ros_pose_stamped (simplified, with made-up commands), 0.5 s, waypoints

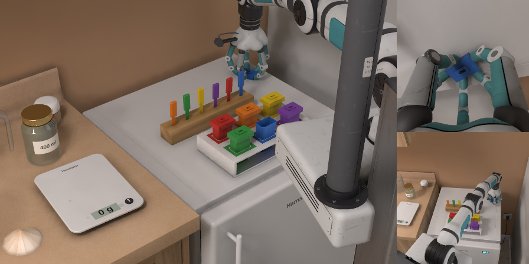R 806 38 14, 0 0 -100, 69 -73 0, 36, tips 0 -24 146, 32 -10 146, 15 22 145, -15 22 146, -33 -10 146. Base. Camera -811 638 1001, 79 -22 -57, -27 -96 -1
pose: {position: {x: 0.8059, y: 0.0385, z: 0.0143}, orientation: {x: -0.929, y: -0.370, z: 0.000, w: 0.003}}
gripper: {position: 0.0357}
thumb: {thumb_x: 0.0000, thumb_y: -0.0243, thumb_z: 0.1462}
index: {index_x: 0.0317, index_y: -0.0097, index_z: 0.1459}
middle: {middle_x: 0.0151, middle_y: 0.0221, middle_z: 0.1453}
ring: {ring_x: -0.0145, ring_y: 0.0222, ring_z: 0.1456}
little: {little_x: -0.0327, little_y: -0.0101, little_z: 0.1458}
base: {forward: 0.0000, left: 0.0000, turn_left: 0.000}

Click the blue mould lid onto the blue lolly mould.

pose: {position: {x: 0.8000, y: 0.0398, z: 0.0512}, orientation: {x: -0.926, y: -0.378, z: -0.003, w: 0.000}}
gripper: {position: 0.0149}
thumb: {thumb_x: 0.0000, thumb_y: 0.0008, thumb_z: 0.1301}
index: {index_x: -0.0019, index_y: 0.0002, index_z: 0.1261}
middle: {middle_x: 0.0034, middle_y: -0.0052, middle_z: 0.1290}
ring: {ring_x: -0.0028, ring_y: -0.0066, ring_z: 0.1280}
little: {little_x: 0.0018, little_y: -0.0005, little_z: 0.1256}
base: {forward: -0.0001, left: 0.0000, turn_left: 0.000}
